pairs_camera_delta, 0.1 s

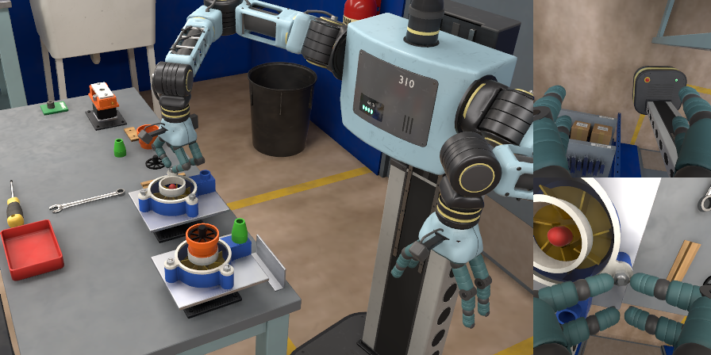R -196 -17 1381, -3 84 54, -67 -41 61, 13, tips 19 -15 109, 19 15 109, -19 10 108, -19 -10 108. L 261 167 930, -3 84 54, -64 -43 63, 112, tips 19 66 131, 19 -66 131, -19 -66 131, -19 66 131. Base. Camera 1682, 3 -84 -54

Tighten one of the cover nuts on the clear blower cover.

R: position x=-9 y=-4 z=+4 rotation rx=+1.1 ry=-28.5 rz=-18.5 grip=+1 thumb thumb_x=+0 thumb_y=+0 thumb_z=+0 index index_x=+0 index_y=+1 index_z=+0 middle middle_x=+0 middle_y=+3 middle_z=+0 ring ring_x=+0 ring_y=-3 ring_z=+0 | base forward=+0 left=+0 turn_left=+0.0
